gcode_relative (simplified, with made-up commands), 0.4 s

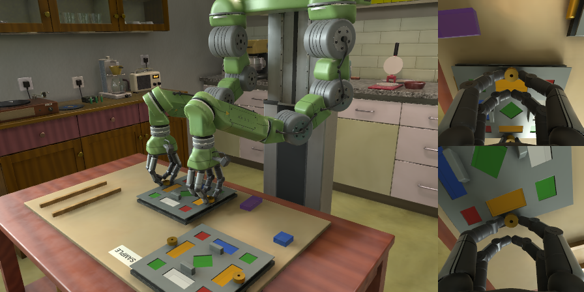R 462 -165 49, 0 0 -100, 95 -32 0, 20, tips 18 -17 147, 18 19 147, -18 7 143, -18 -7 143. L 469 29 49, 1 0 -100, 100 -2 1, 20, tips 19 18 147, 18 -18 147, -18 -6 142, -18 7 142. Base. Camera 1101 660 480, -71 -64 -30, -66 75 -3

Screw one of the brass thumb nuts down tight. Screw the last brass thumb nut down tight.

T1 G91 G1 X11.7 Y0.3 Z2.1 A-0.3 B0.1 C36.7 S31.5
T1 M100 (thumb) -0.1 -6.7 0.3
T1 M100 (index) 0.0 6.6 0.8
T1 M100 (middle) 0.0 10.7 2.4
T1 M100 (ring) 0.0 -11.1 2.4
T2 G91 G1 X10.5 Y4.0 Z2.0 A-0.3 B0.2 C36.5 S31.3
T2 M100 (thumb) 0.0 7.4 1.0
T2 M100 (index) 0.0 -5.6 0.3
T2 M100 (middle) 0.0 -10.6 2.4
T2 M100 (ring) 0.0 10.1 2.4
